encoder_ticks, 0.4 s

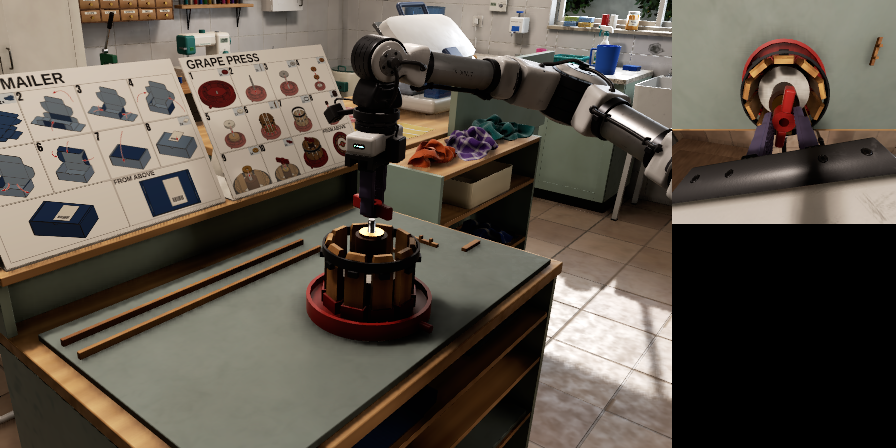R joints 32 103 -79 97 -76 99 -126, 725 155 1081, 0 0 -100, 22 -98 0, 27. Torso joints 672. Base. Camera 182 882 1412, 60 -71 -37, -76 -65 2
2415,3216,1152,3149,1183,3175,615,27,672,0,0,2048

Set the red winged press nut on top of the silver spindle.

2419,3206,1143,3160,1174,3166,619,0,672,0,0,2048
